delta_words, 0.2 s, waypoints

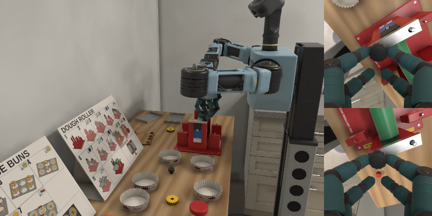R 239 430 1343, 0 100 0, -82 0 58, 20, tips 18 -18 131, 19 18 131, -19 12 130, -19 -12 130. L 196 430 1173, 0 100 0, -68 0 73, 21, tips 19 19 131, 19 -18 131, -19 -12 129, -19 12 130. Base. Camera 612, -1 32 95, 100 2 0

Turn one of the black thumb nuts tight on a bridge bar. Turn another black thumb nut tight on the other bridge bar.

R right 0 cw 1 close 15t500502499i499496499m500500499r500501500 L right 1 cw 1 close 15t500496499i500505498m500502499r500498499 B500500500
